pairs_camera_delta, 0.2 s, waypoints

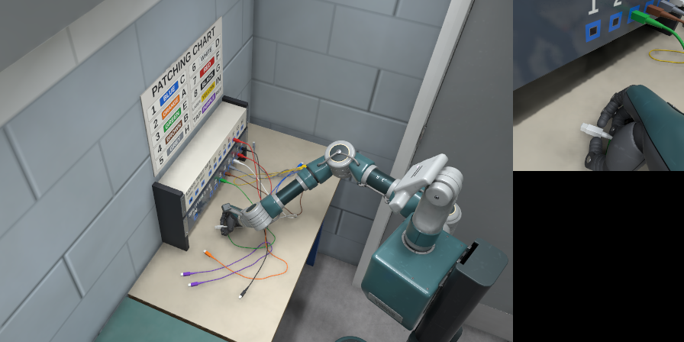R -124 203 1667, -54 67 50, -11 -65 75, 6, tips 17 30 107, 18 60 107, 6 44 68, -10 41 60, -22 40 55. Base. Camera 1345, 4 -69 -72

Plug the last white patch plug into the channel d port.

position x=+0 y=+1 z=+1 rotation rx=+0.1 ry=+0.0 rz=+0.0 grip=+1 thumb thumb_x=+0 thumb_y=+1 thumb_z=-1 index index_x=-1 index_y=+2 index_z=+1 middle middle_x=+0 middle_y=+0 middle_z=+1 ring ring_x=+0 ring_y=+0 ring_z=+0 little little_x=+0 little_y=+0 little_z=+0 | base forward=+0 left=+0 turn_left=+0.0
